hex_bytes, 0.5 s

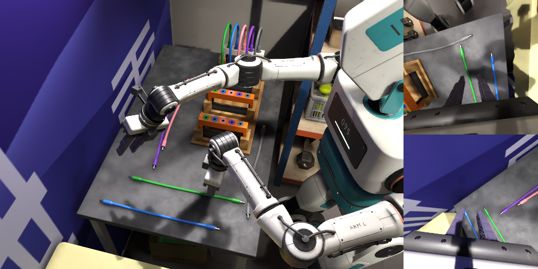R -233 911 698, -51 86 3, 72 41 56, 36. L 37 1000 620, -8 99 14, -33 11 -94, 36. Base. Camera 1120, 0 77 64, 100 0 0

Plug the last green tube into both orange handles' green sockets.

7379BCAEB70381A3C6B759F0734933764A5874BB72800800800
